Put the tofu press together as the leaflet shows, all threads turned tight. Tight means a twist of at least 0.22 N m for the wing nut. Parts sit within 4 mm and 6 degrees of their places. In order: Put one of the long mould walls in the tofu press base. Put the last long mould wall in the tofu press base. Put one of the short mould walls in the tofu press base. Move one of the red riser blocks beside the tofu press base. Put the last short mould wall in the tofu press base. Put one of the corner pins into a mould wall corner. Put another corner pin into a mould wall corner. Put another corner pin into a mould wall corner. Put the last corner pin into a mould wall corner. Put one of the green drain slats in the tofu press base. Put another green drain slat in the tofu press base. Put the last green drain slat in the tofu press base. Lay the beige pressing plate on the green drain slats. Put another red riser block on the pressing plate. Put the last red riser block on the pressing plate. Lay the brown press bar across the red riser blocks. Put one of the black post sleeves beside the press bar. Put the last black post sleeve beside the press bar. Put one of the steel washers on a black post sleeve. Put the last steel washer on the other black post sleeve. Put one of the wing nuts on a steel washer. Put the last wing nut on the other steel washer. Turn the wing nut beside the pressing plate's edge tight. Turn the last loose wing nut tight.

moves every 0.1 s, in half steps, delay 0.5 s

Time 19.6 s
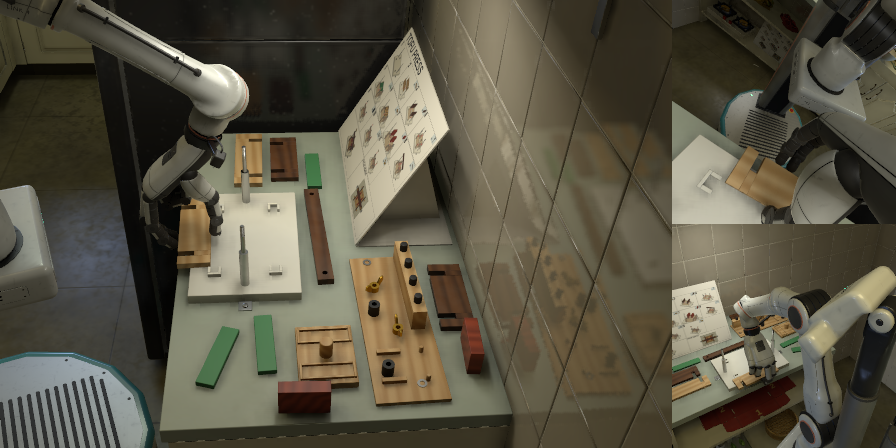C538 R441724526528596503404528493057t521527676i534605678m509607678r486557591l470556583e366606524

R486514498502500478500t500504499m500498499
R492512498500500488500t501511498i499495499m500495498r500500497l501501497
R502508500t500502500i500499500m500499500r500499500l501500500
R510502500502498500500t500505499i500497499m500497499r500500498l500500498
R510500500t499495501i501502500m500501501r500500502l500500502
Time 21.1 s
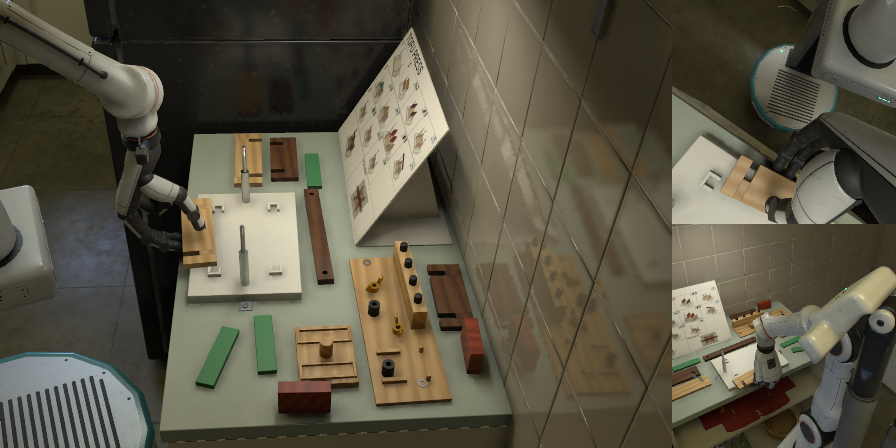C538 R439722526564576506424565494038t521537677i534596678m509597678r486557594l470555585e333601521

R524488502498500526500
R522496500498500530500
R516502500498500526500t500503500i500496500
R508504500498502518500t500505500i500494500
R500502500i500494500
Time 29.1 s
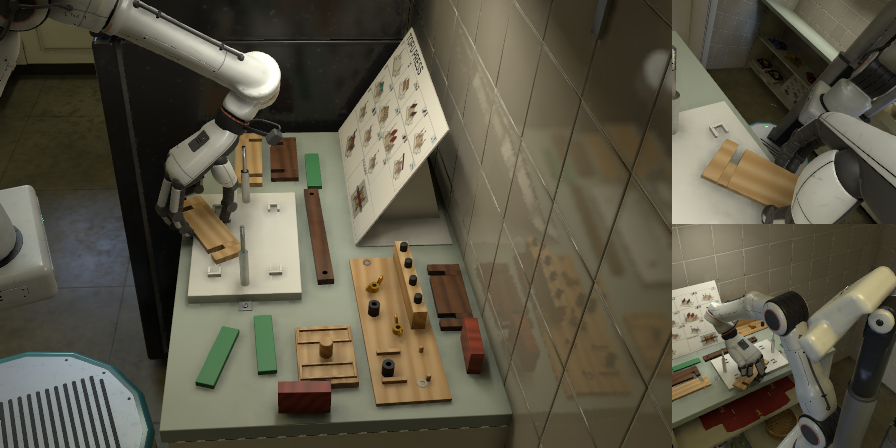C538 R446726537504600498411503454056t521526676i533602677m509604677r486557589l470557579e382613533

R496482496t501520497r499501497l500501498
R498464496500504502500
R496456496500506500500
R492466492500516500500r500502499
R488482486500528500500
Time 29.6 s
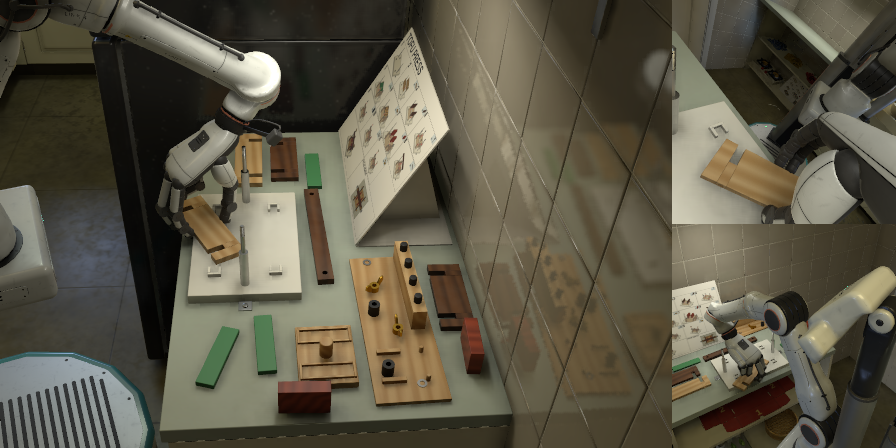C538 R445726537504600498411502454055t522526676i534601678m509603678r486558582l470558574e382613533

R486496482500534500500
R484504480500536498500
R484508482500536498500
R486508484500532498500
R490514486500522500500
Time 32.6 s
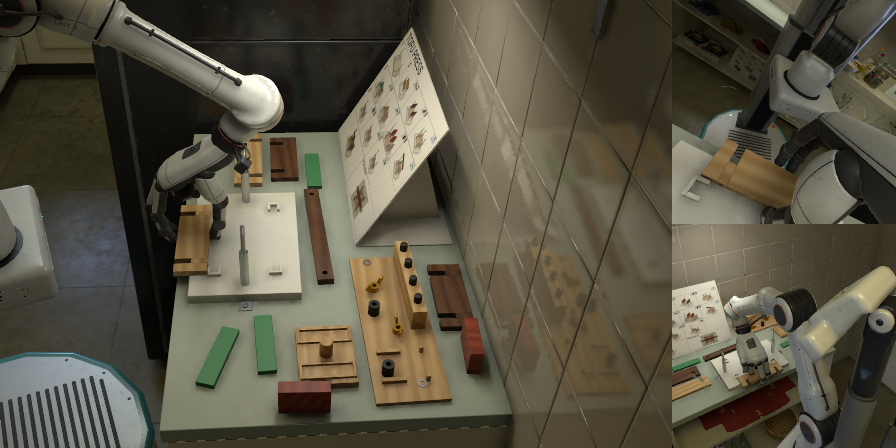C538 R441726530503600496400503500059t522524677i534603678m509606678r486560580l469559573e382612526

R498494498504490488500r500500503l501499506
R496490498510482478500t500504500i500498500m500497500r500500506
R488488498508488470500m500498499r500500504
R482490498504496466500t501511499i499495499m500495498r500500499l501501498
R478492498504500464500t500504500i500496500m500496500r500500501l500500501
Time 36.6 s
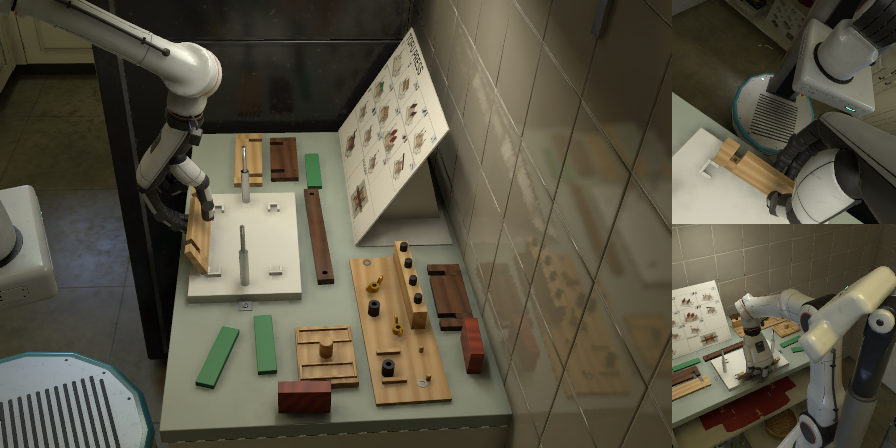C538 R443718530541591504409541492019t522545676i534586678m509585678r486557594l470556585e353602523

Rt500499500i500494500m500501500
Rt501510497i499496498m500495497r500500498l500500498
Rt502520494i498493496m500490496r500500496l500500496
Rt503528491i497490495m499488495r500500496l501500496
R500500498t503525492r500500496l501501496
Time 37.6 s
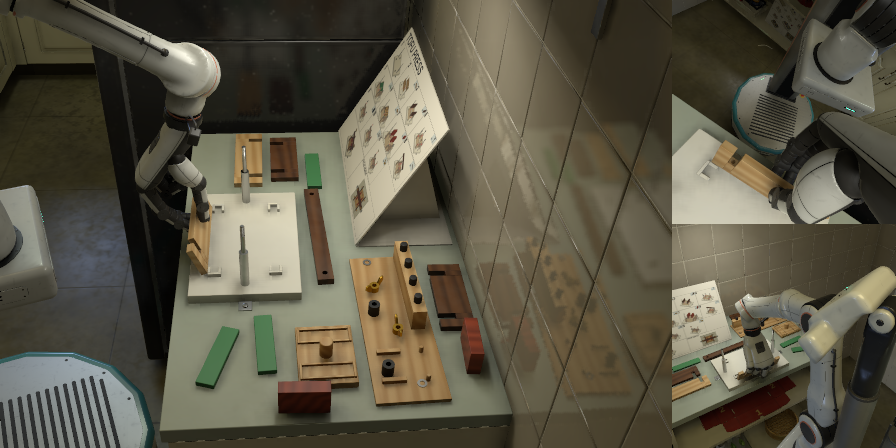C538 R442718530541591504409541492006t521550676i534578678m509578678r486557590l470556581e352602523

R500494498r499501497l500501497
R500482498
R508474500r499502498l500501498
R518474502500500502500
R540478504498500508500
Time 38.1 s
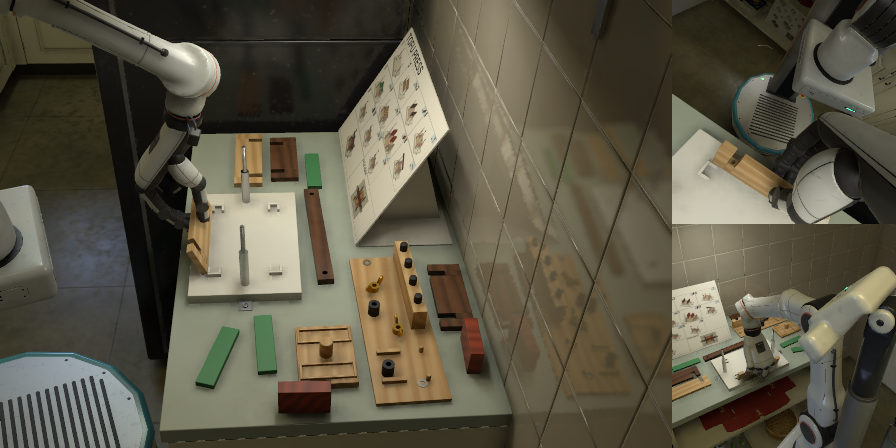C538 R442718530541591504409541492006t521550676i533578678m509578678r487558583l470558575e352602523

R566482504498500512500t502524491r500502498
R588484507500500514500
R598484507498500516500
R602486507498498516500
R598494507498498514500
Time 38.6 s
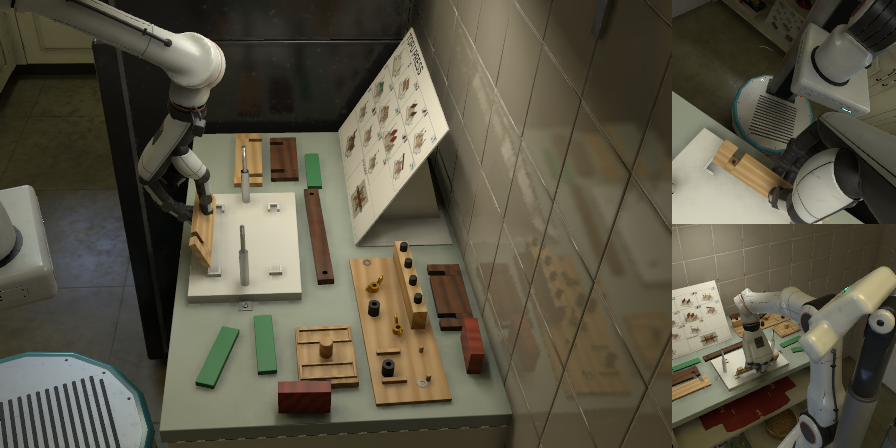C538 R445713530540592504409540492006t521550676i533578678m509578678r486559581l469559573e353602523

R576508504498500510500
R540524502
R514524500500498498500
R502510500
hold
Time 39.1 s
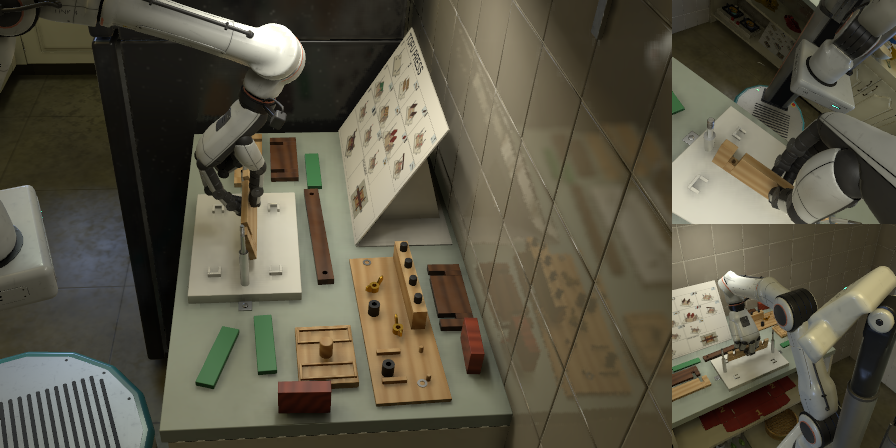C538 R469709532525597503404525491006t521550676i533578678m509578678r486561579l469559572e381612526

hold
hold
R498504500
R498508500498500500500
R498510502
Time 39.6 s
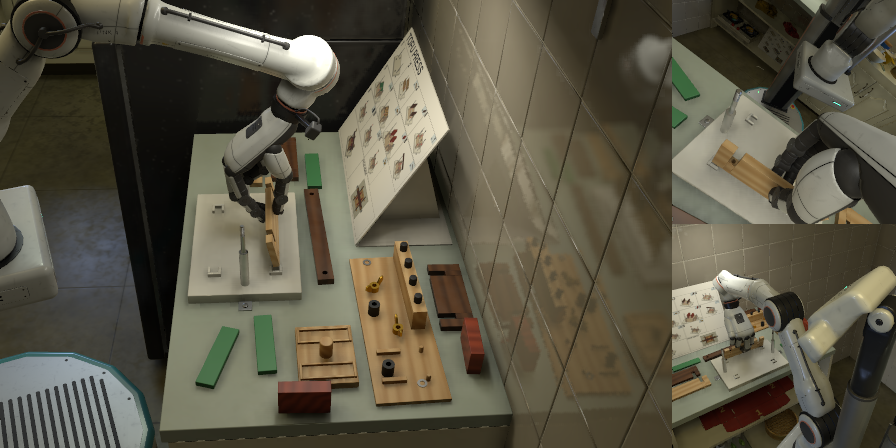C538 R477713532521598502403521490006t521550676i533578678m509578678r486561579l469559572e395621528

R496508502
R496506500500500502500
R496502498500500506500
R504502498500500512500
R510502498498500520500
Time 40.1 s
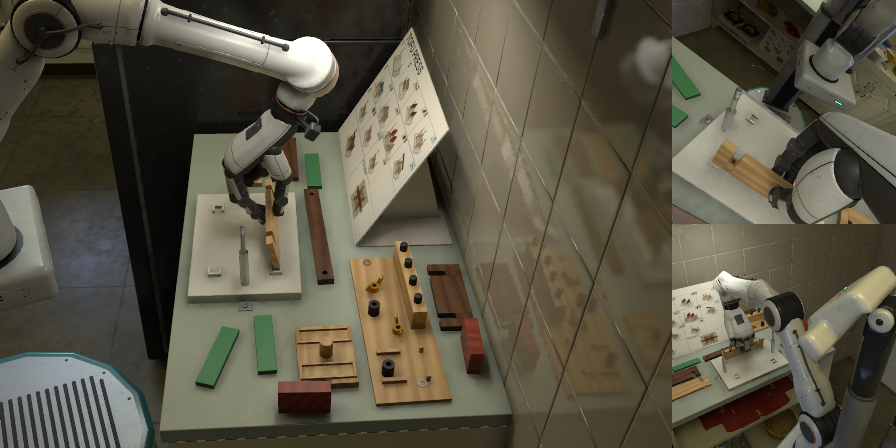C538 R477715532521598501403521490006t521550676i533578678m509578678r486561579l469559572e395621528

R516504500498500526500
R518506502498500524500
R512506502498500514500
hold
R498500500500500500500t501523492
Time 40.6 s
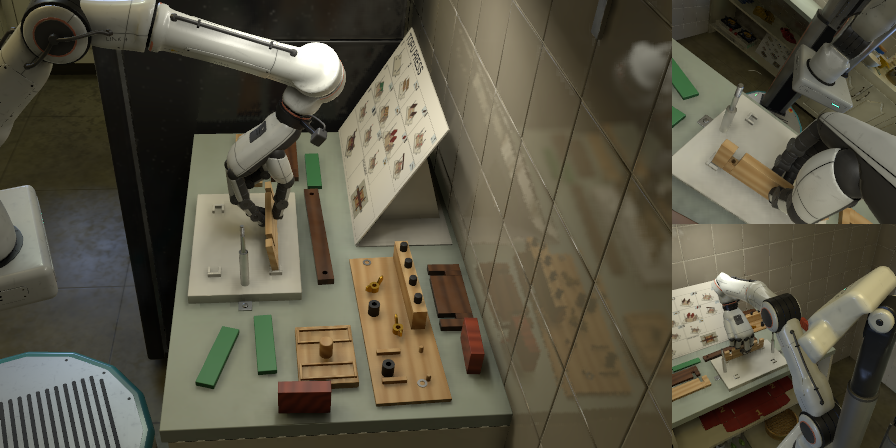C538 R477716532515599501402515490006t521551676i533578678m509578678r486561579l469559572e398624528

hold
hold
Rt501517494i498491496m499490495
Rt500506499i499497499m500497499
Rt500499500i500501500m500501500
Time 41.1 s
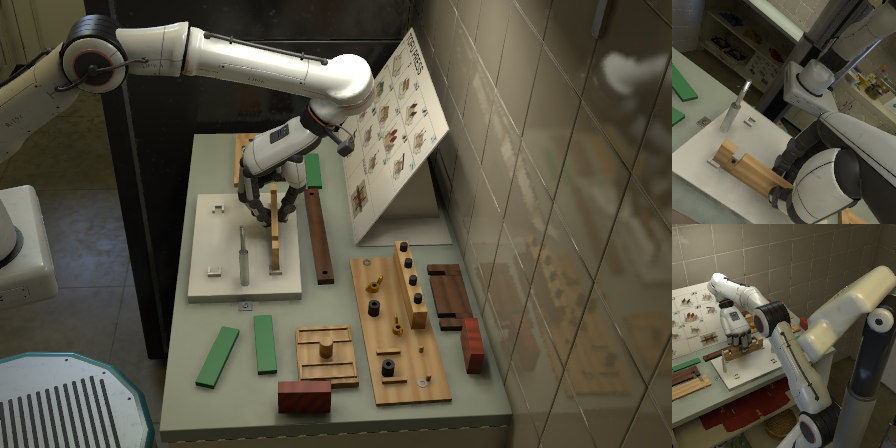C538 R479717533500600500401500489006t521551676i533578678m509578678r486561579l469559572e410637530

Rt500499500i500501500m500501500
Rt500499500i500502500m500502500
Rt500498500i500502500m500502500
Rt500495500i500507500m500507500r500499502l500499502
Rt500491500i500511500m500511500
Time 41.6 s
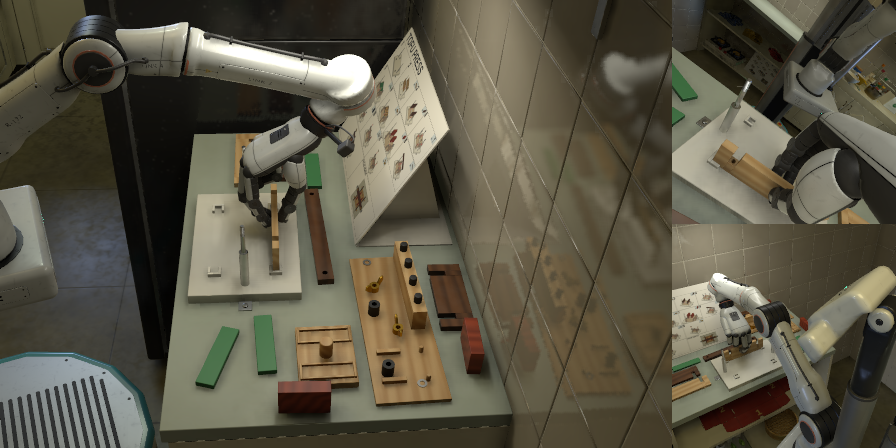C538 R479717533500600500401500490008t521549677i533579678m510578678r486561579l469559572e410637530

Rt500494500i500509500r500497508l501497507
Rt500499500r500498506l501498505
Rm499501500
Rr500500503l501500502
Rl501500502
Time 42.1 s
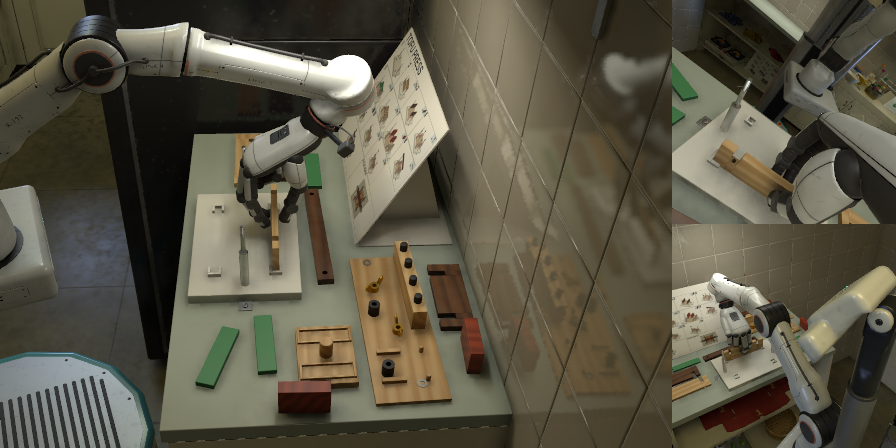C538 R479718533500600500401500489018t521545677i533584678m510584678r486560580l469558573e410637530

Rr500500503l500500502
Rr500500503l500500502
Rr500500503l500500502
Rr500500503l501500503
Rr500499502
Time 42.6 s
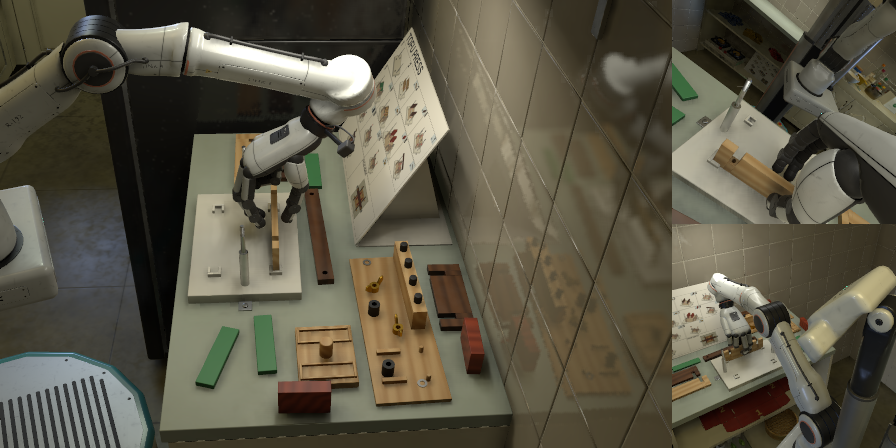C538 R479718533500600500401500489028t521542677i533591678m509591678r486558588l470556580e410637530

hold
hold
R496498500
hold
hold
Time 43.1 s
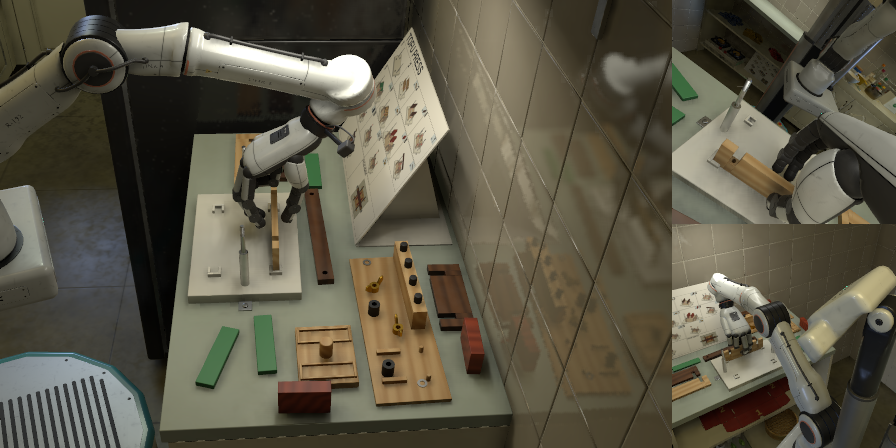C538 R479717533500600500401500489028t521542677i533591678m509591678r486558593l470556584e410637530

hold
R498476500
R498454502500498500500t500497500i500502500m500502500
R494446514498480500500t500492500i500508500m500508500
R488454530498460500500t500487500i500513500m500513500
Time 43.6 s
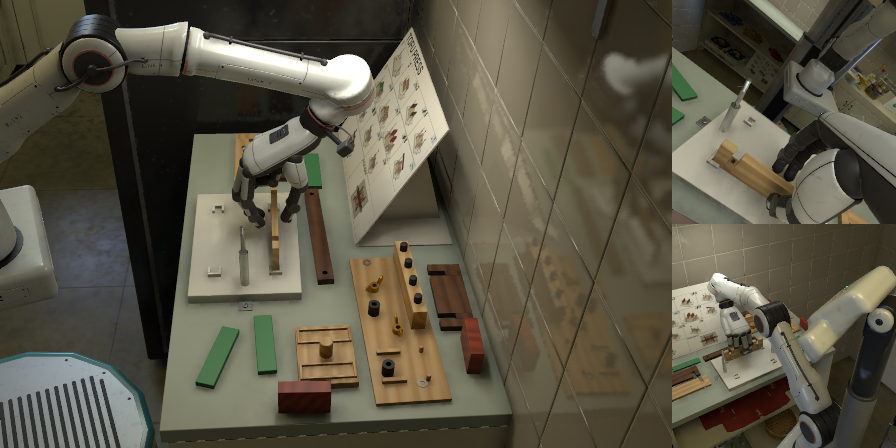C538 R479717533500600500401500489028t521542677i533591678m509591678r486557593l470556584e409637530

R486462542498450500500t500484500i500516500m500516500
R484464546498446500500t500488500i500512500m500512500
R484466546498444500500
R484466544498442500500
R484466544498442500500
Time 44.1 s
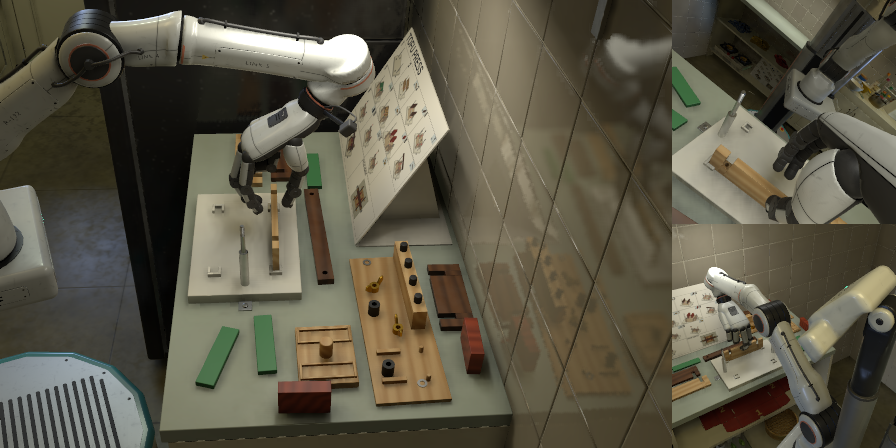C538 R478709535501600500402501479039t521537677i533597678m509597678r486557593l470556584e408635531

R484464544498444500500
R484466544500446500500
R484470542500446500500
R486474542500444500500
R486478542500444498500
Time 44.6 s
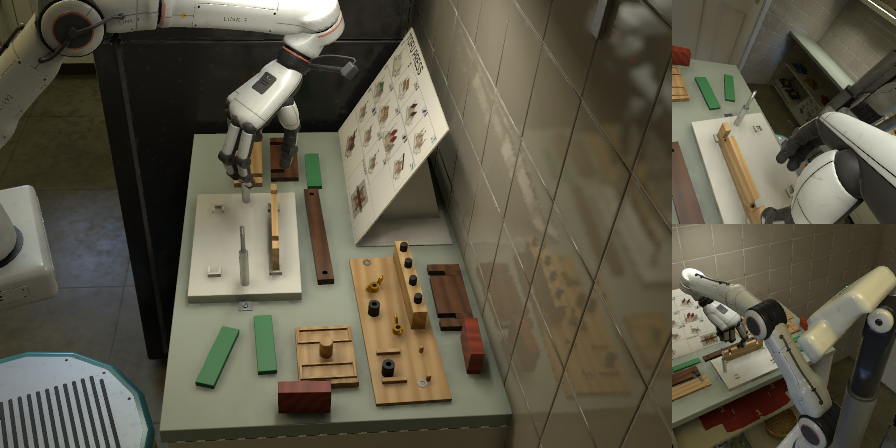C538 R475699547501600499426500433067t521523677i533611678m509611678r486557593l470556584e398627540

R484484544500444498500
R484488542500446498500
R486494542500444500500
R486498542500444500500
R484504542502446498500
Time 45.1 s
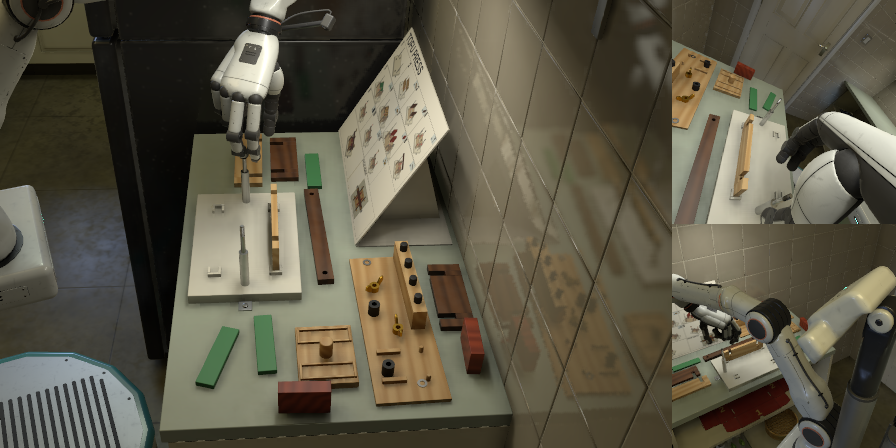C538 R471691559502600499472500404067t521523677i533611678m509611678r486557593l470556584e385618545

R486508540502446498500
R486514540502444498500
R486520542502444498500
R486526542502444498500
R486530540502444500500
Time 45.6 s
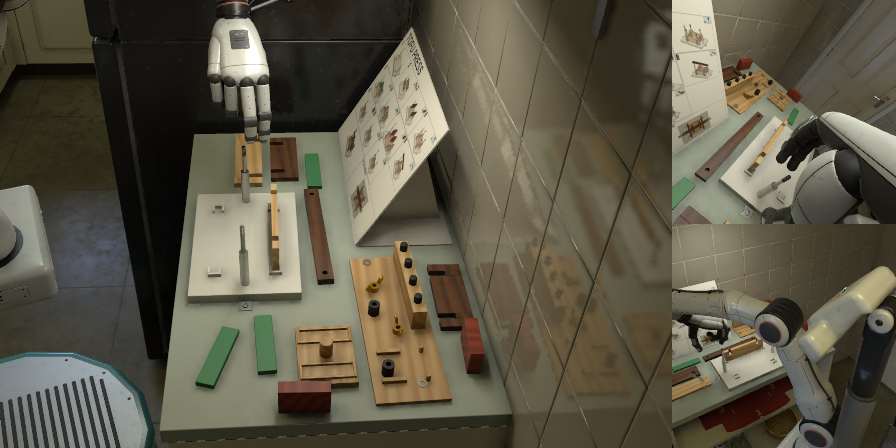C538 R467690572502600499525499403067t521523677i533611678m509611678r486557593l470556584e371610544

R486532540504444500500
R486532540504446498500
R486534540504444498500
R488534540504444500500
R488536540504446500500
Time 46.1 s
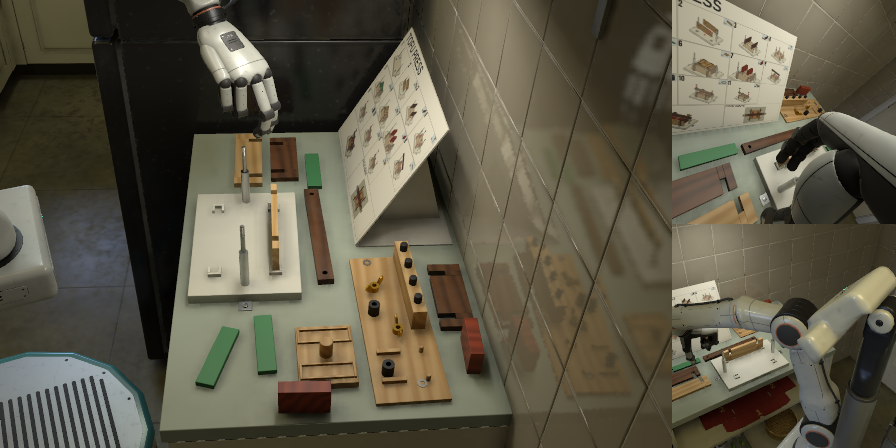C538 R464696584502600500571499430067t521522677i533611678m509611678r486557593l470556584e360605539

R488542540502448500500
R490562532504454500500
R494578524504466500500
R496570510504482500500
R498548502
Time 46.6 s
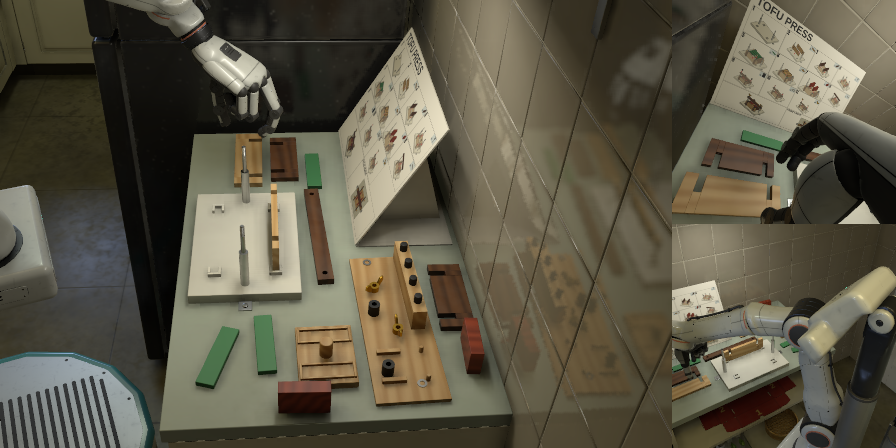C538 R460705596501600502597500476067t521523677i533611678m509611678r486557593l470556584e353603534

R500524496502500498500
hold
R500500498502500500500
R500498498
hold
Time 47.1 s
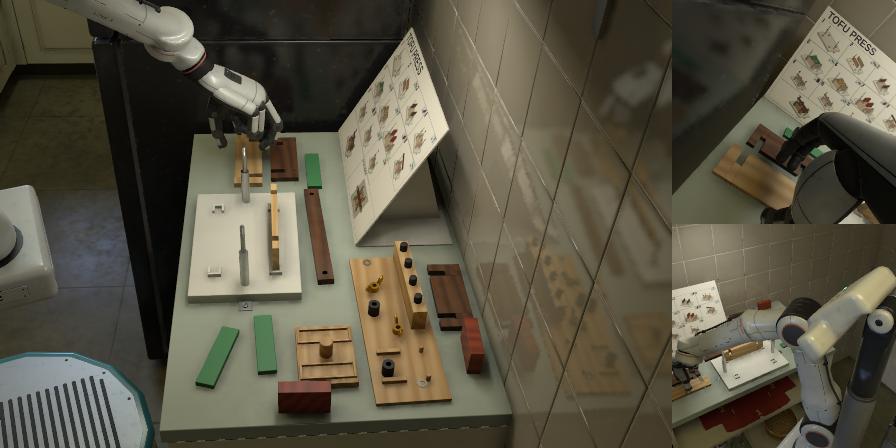C538 R457722604500600503600500509067t521522677i533611678m509611678r486557593l470556584e357604536

R500500496
R504510496500502500500
R508520496
R508520496
R502514496
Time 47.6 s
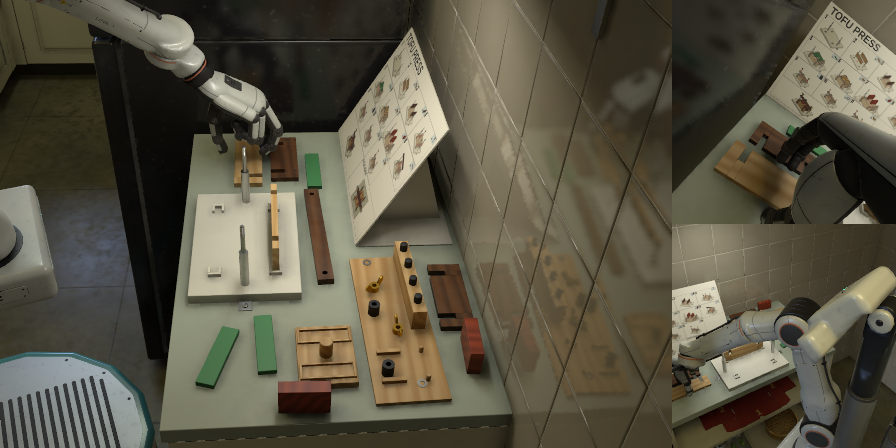C538 R458724604500600503600500509067t521522677i533611678m509611678r486557593l470556584e358605537

R488510496
R478508496
R474510496
R478512496t500505500i500497500m500497500
R488512498t500507500i500491500m500491500
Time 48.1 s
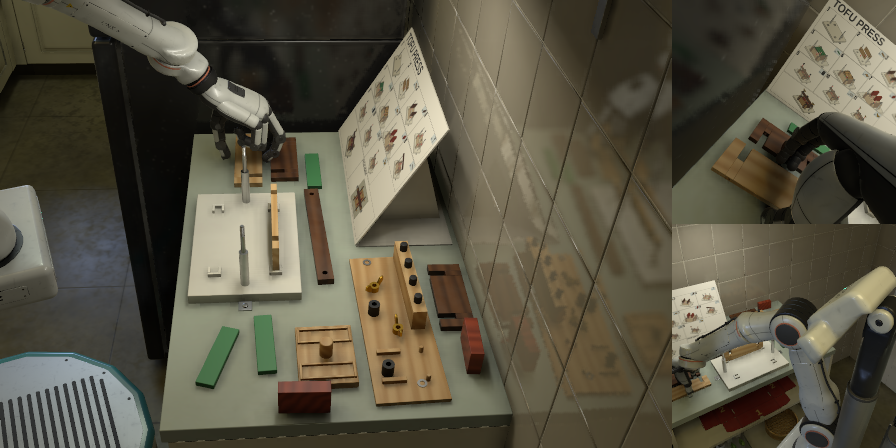C538 R459728603500600503600500508067t521522677i533611678m509611678r486557593l470556584e360606539

R496510498i500489500m500488500
R502510498i500494500m500495500
Rt501501500i500499500m500501500
R500510496t501510499i500497499m500499500r500500498l500500499
Rt502517498i499494499m500496499r500500496l500500496
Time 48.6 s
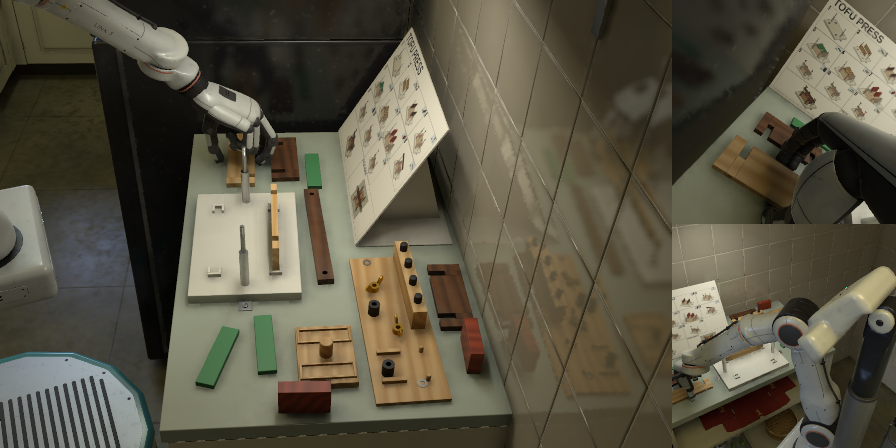C538 R455730603501600504600499508064t521525677i533610678m509611678r486557593l470556584e358605538

R500510496t502522496i499492498m500493498r500500496l501501496
Rt502520496i499491498r500500496l501501496
Rt502520496i499490498m500491498r500500496l501501497
Rr500500496l500501497
R500508496r500501496l500501497
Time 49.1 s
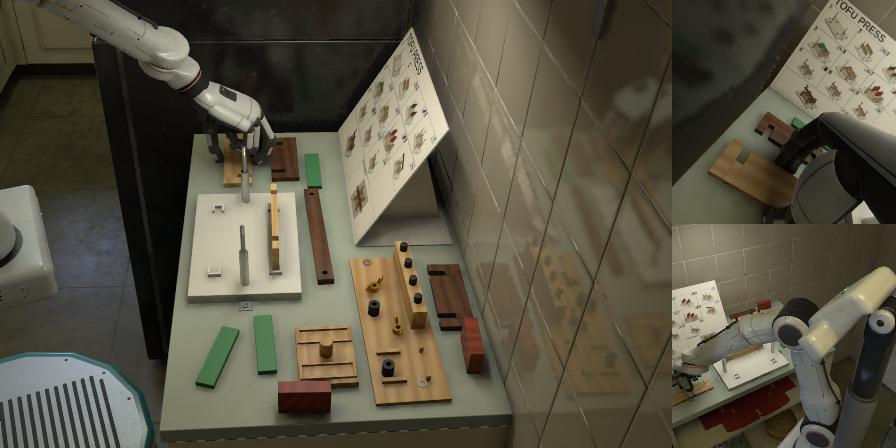C538 R455730603500600504600500508057t520525677i534603678m509604677r486557592l470556584e359605538

R500496496r499501496l500501497
R498484496500502500500
R496474494500504500500r499501497l500501497
R492472492500510500500
R486476482500520500500r500502498l500501498
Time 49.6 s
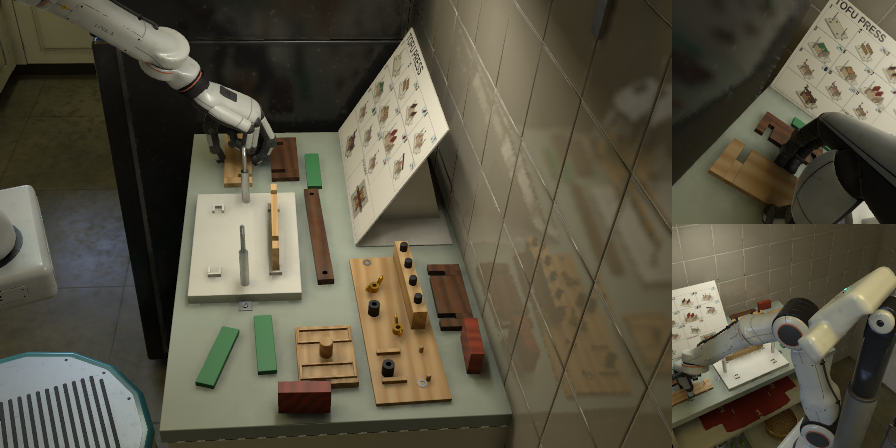C538 R455730603500600504600500509055t521527676i534602678m509603677r486557585l470558577e359605538

R482480474500528500500
R478482470500532500500
R476482468500536500500r500502499
R474482466498538500500
R474482466498538502500
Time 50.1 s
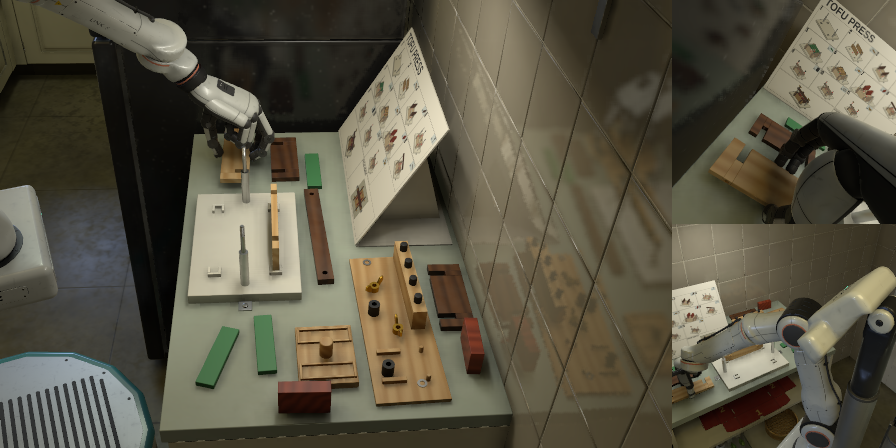C538 R454726602500600504600500502055t521527676i534603678m509603677r486558581l469559573e356604537

R474482468498536502500
R474482468498536502500
R474482466498538502500
R474482466500538502500
R474482466500538502500
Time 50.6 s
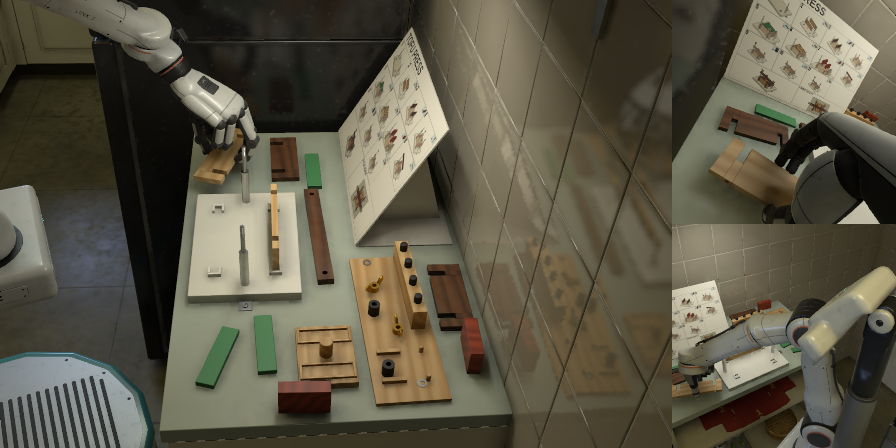C538 R448721593502600504595499470055t521527676i534603678m509603677r486561580l469560572e351603534

R474482466498538502500
R476484468498536502500
R476482468498536502500
R474482468498538502500
R474482468500538502500
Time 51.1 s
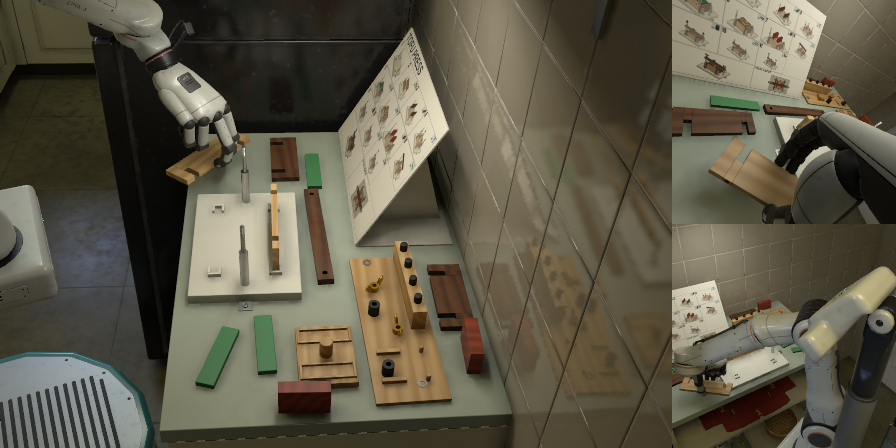C538 R441716584503600504579500439055t521527676i534603678m509603677r486561580l469560572e348602532

R476484468500538502500
R480484468498538502500
R482488468498538502500
R484490466500536502500
R486490466500536502500
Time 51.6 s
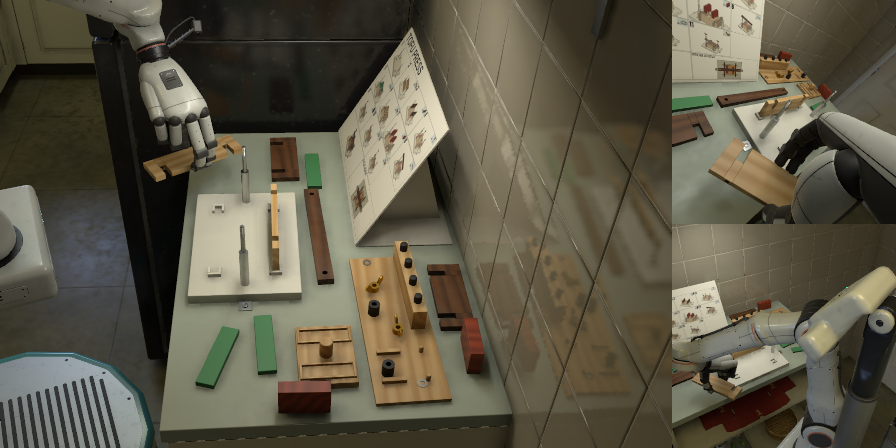C538 R434712576504600502553500415055t521527676i534603678m509603677r486561580l469560572e347602531

R490492468498538500500
R494496470498538500500
R496500470500538502500
R498502468500538502500
R502502468500536502500
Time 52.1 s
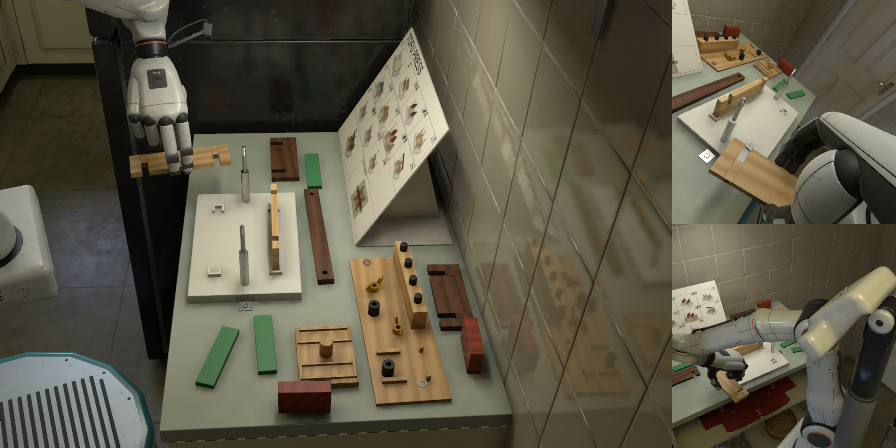C538 R430708567504600502521501402055t521527676i534603678m509603677r486561580l469560572e348602530

R504504470500536500500
R506506470500536500500
R508508470498536500500
R512510470498536500500t501520496
R512512470500538500500
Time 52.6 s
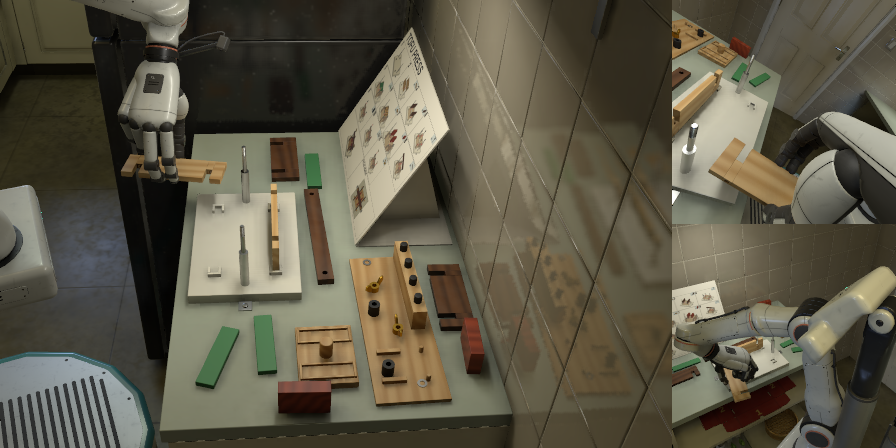C538 R428708558504600500485501401055t521527676i534603678m509603677r486561580l469560572e351603532

R512510470500536500500
R510510470500536500500
R512510470500536500500
R510510470500536500500
R512508470500536500500
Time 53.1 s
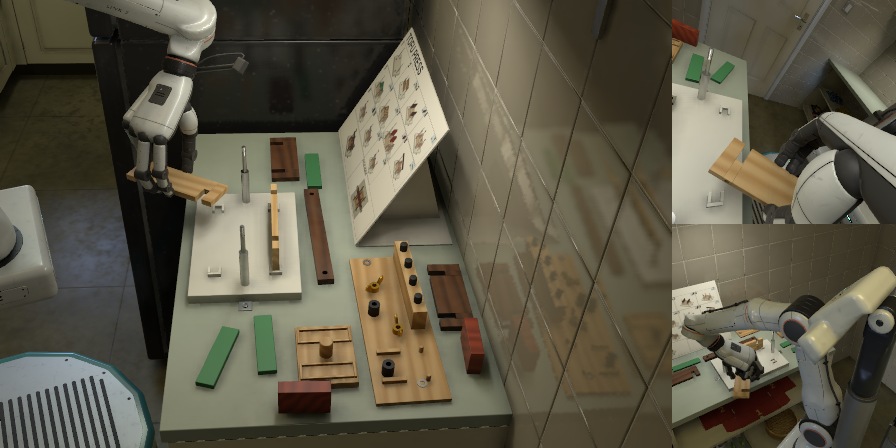C538 R431710550504600499451501413054t521527676i534603678m509603677r486561580l469560572e358604534

R510510470500536500500
R512510470500536500500
R510510470502536500500
R512508470502536498500
R510510470500536498500
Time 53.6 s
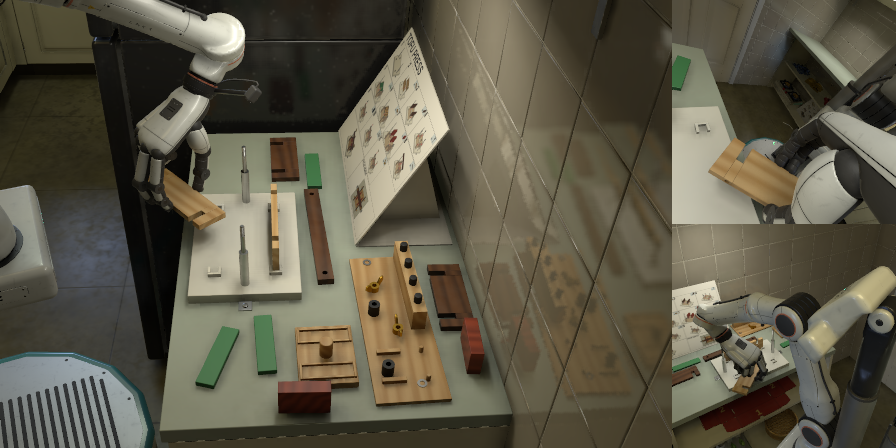C538 R435714542503600498424501435054t521527676i534603678m509603677r486561580l469560572e367606533

R510510470500536500500
R510508472500536500500
R510510472500532500500
R506514480500522498500
R504520488500514498500
